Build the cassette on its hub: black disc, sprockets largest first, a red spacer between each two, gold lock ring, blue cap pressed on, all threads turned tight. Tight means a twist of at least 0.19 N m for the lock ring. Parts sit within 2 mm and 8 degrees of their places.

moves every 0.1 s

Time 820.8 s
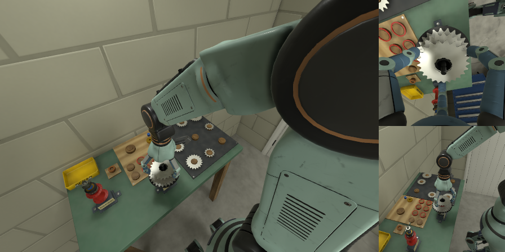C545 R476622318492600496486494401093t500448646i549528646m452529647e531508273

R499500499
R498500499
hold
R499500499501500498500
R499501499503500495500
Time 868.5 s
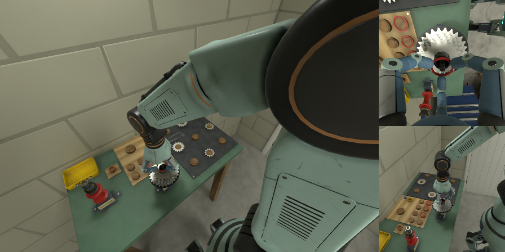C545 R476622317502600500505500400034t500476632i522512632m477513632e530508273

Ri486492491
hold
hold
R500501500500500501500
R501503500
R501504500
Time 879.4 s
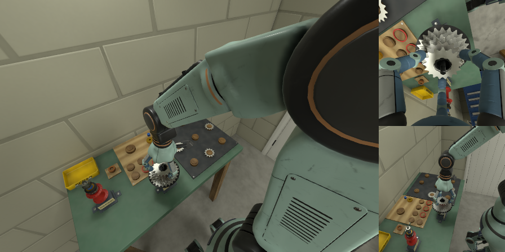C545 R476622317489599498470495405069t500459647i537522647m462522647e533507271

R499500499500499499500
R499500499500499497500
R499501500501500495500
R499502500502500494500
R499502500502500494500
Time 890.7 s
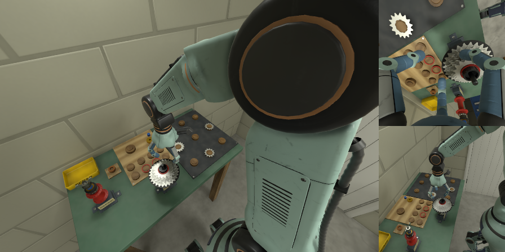C545 R480625335500600500467500406069t500458645i537521645m463522645e525510280

R511523547m500499500
R510527546
R509529543501500499500
R508530540
R507529533501499500500
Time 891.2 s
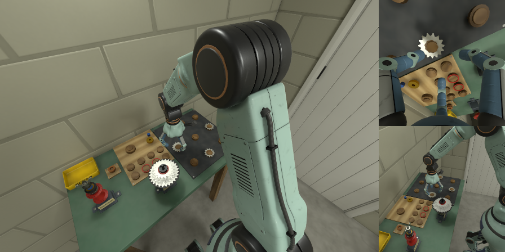C545 R485640359501600499468500405069t500458645i537521646m463521645e517520300

R505527524
R503522515
R501517507
R501510502
hold
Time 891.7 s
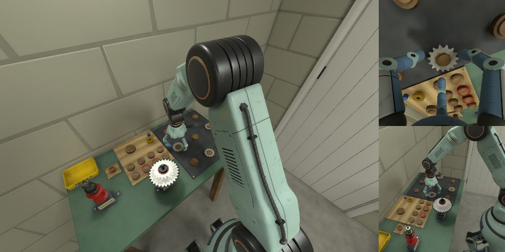C545 R486649364501600500468500405069t500458645i537521646m463521645e514526309

hold
hold
hold
R500504499
R500508499
R500509499
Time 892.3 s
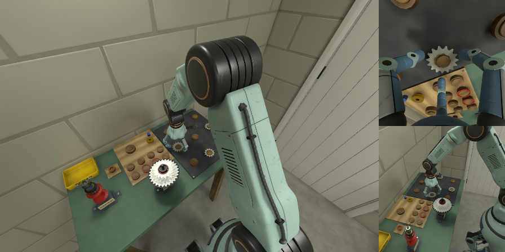C545 R486651364501600500468500405069t500458645i537521646m463521645e514527310

R500509500
R500507500
R500504500
R500502500
hold
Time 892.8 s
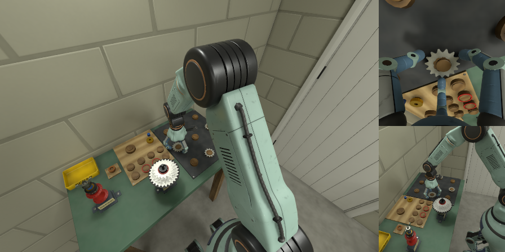C545 R486654364501600500468500405069t500458645i537521646m463521645e513528311

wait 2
Rt500502502i498499501m502499501
hold
Rt500502501i498499501
Rt500504500i497499500m503499500
Rt500503500i497499500m503499500
hold
Ri497498500m503499500
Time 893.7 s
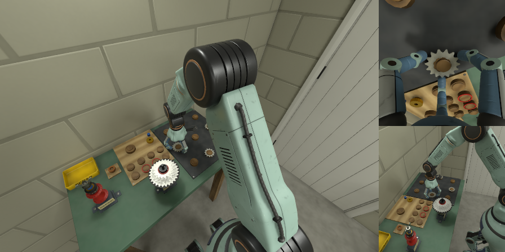C545 R486654364501600500468500405062t500462647i534520647m465520647e513528311

Rt500502500i496498500m503499501
Rt500503500
Ri496497499
Rt500504499i495497499m505497499
Rm504497499
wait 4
R500499500
R500493500
R500485498500499500500
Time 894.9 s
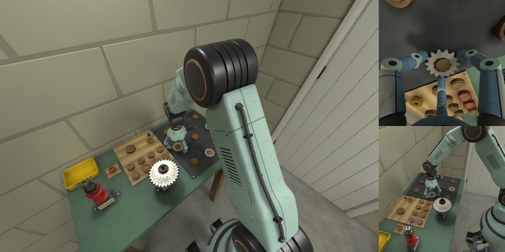C545 R486652364501600500468500405061t500463647i534519647m465520647e513528310

R500477491500498501500
R499472482499497501500
R497467473499495501500
R494464467499494502500
R492464463499494502500
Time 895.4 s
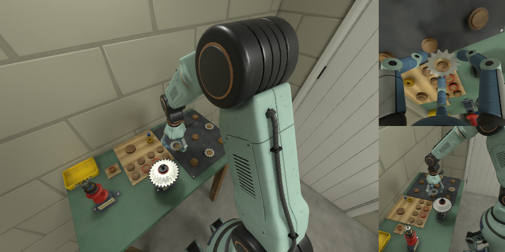C545 R485636353498600500475499403061t500462647i534519647m465519647e519517296

R491466462498494502500
R490467461498494502500
R489467460499494502500
R489469460499495502500
R489471461498495502500
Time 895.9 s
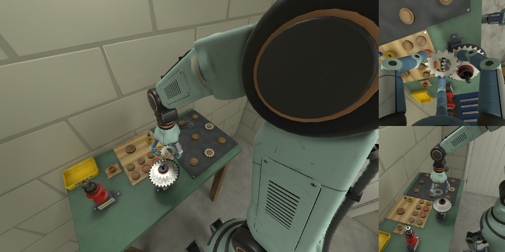C545 R479618331495600498486498401061t500463647i534519647m465519647e529509277

R490479462498494501500
R492491465498495501500
R496508479499496502500
R499521492499496502500
R500521499
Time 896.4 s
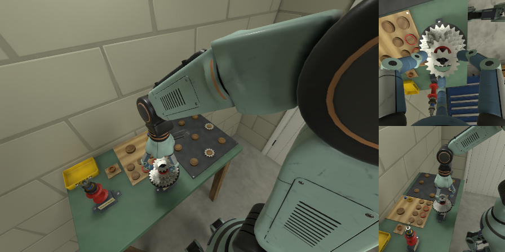C545 R476617317492600496495496400061t500463647i534519647m465519647e534507271

R500515501
R501508500
hold
hold
hold
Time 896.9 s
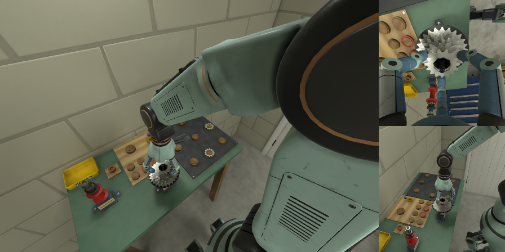C545 R476621317492600496496495400061t500463647i534519647m465519647e532507272

R500501501499499500500
R500502501498499501500
hold
R500501500
hold
R499500499
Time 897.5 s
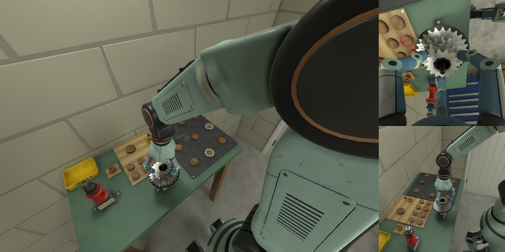C545 R476622317491599494497494400061t500463647i534519647m465519647e531508273

R498500499
hold
R499501499502499497500
R499501499503499495500
R499501500503500494500
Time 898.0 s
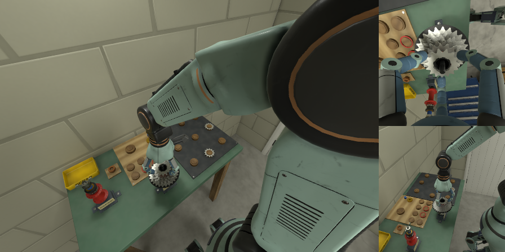C545 R476622317495600496497496400061t500462647i534519647m466519647e530508273

R499501500503500494500t500501500m503499499
hold
Rm504499499
Rm505499499
Rt500503499m506499499
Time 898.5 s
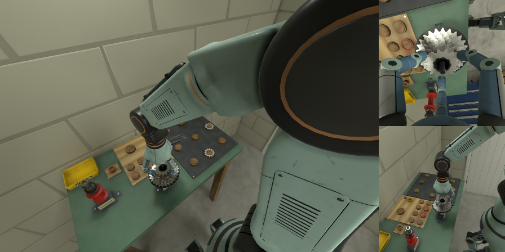C545 R475623317500600499497499400062t500462647i534519647m466520647e529508274

R500501500i496498499
R500502500
R500503500
R501503500
R501502500
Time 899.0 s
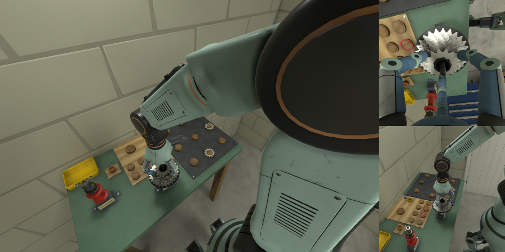C545 R476624317500600499497499400062t500462646i534519647m467521647e529508274

hold
hold
Rt500494500i504502500m496502500
hold
Rt500494500i505503500m495503500
Rt500495500m496502500
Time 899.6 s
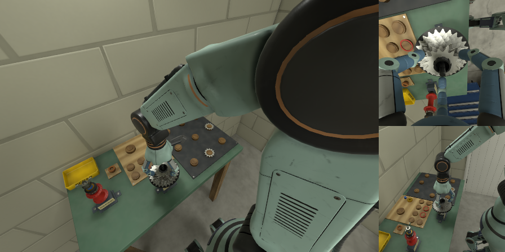C545 R476624317500600499497499400070t500457646i538521647m463523647e529508275

Rt500498500m498501500
Rm499500500
Rm500499500
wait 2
R500495500t500508494i489494487m510494487
R500488500t500512489
R498483500500499500500t500511487i491495488m508495488
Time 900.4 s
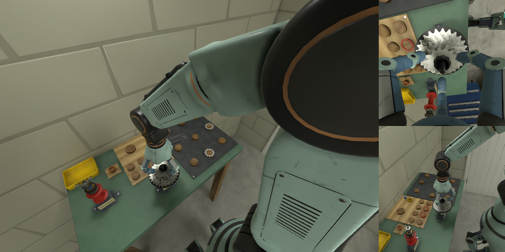C545 R476622317500600499497499400056t500462641i530517638m470518638e530508273

R495483503500496500500t500511495i494497499m506496499
R487490515500491500500t500498502i499500498m501499498
R479498527500488500500t500497501
R473506534500486500500t500498497
R470511536501484500500
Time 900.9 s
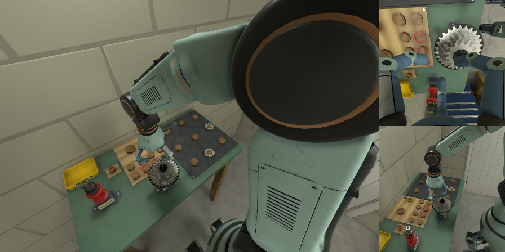C545 R467618327501600499514499401048t500466635i527516633m473516633e523510280

R470516534501484500500t500502497i501500500
R470522529501484500500
R472531518501484501500
R475537506501484501500
R483539494501485501500
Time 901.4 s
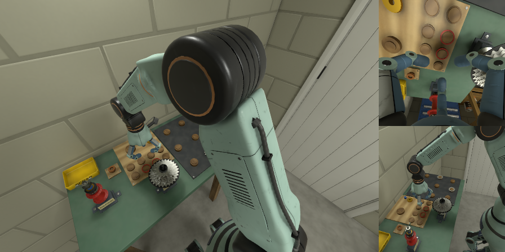C545 R452632339501600499544499410047t500468633i528516633m473516633e506521294

R490539486501486501500
R496534486501492500500
R498529490
R499522495
R501517498
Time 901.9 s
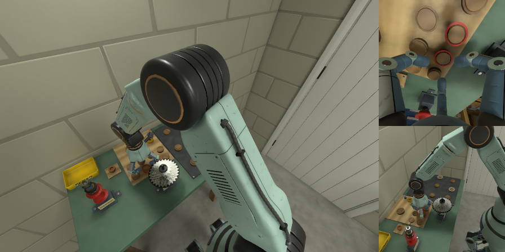C545 R449649334501600501555500417047t500468633i528516633m473516633e499527297

R501509499
hold
hold
hold
R500504500500500501500
R501508499
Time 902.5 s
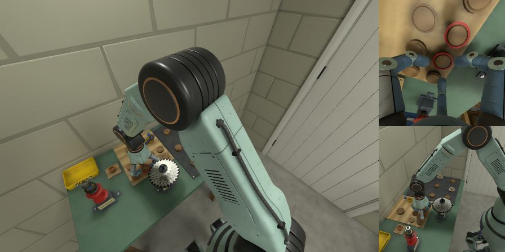C545 R449652334501600501555500417047t500468633i528516633m473516633e498528298

R501510500
R500509500
R500507500
R500504500
R500502500
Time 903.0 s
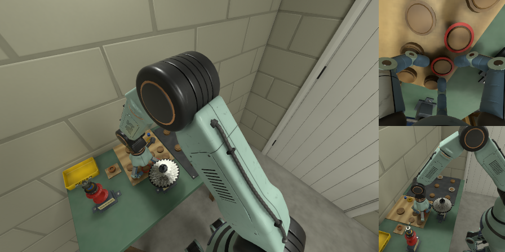C545 R449656334500600501555500417047t500468633i528516633m473516633e496530299

hold
hold
Rt500504500i496498500m504498500
hold
Ri496498500m504498500
Rt500504500i496498500m504497500
